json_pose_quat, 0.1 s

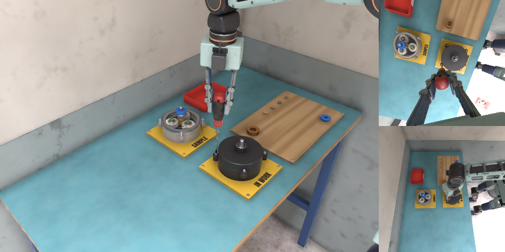R 547 136 1093, 0 0 -100, -87 -50 0, 31. Base. Camera 83 720 1583, 56 -57 -60, -72 -70 -1
{"arm": {"position": [0.547, 0.136, 1.093], "rotation": [0.001, -0.865, 0.502, 0.001], "gripper": 0.031}, "base": [0.000, 0.000, 0.000]}

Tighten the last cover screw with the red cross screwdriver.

{"arm": {"position": [0.546, 0.137, 1.090], "rotation": [0.004, -0.712, 0.702, 0.000], "gripper": 0.000}}
